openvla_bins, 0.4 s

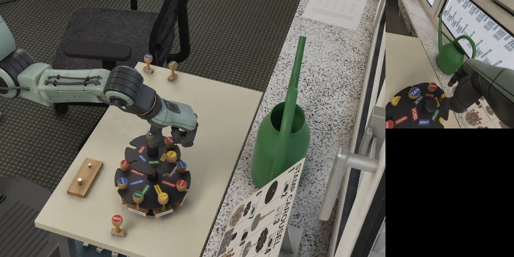R -44 37 1509, -4 71 70, 95 -18 24, 23, tips 20 27 148, 20 83 150, 8 54 77, -13 51 71. Camera 2032, 4 -71 -70

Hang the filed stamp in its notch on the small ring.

139 83 174 128 133 133 62 128 128 128 128 129 128 128 128 134 128 127 132
